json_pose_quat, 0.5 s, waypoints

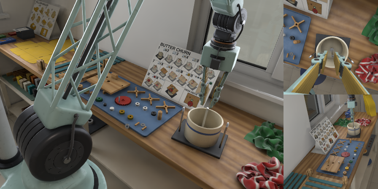R 662 -114 207, 1 0 -100, 18 -98 0, 25. Base. Camera -148 -395 716, 67 53 -53, 65 -76 7
{"arm": {"position": [0.662, -0.114, 0.207], "rotation": [0.001, 0.996, 0.091, 0.003], "gripper": 0.025}, "base": [0.000, 0.000, 0.000]}

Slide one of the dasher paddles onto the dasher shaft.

{"arm": {"position": [0.694, -0.011, 0.210], "rotation": [-0.001, 0.998, 0.056, -0.002], "gripper": 0.055}}
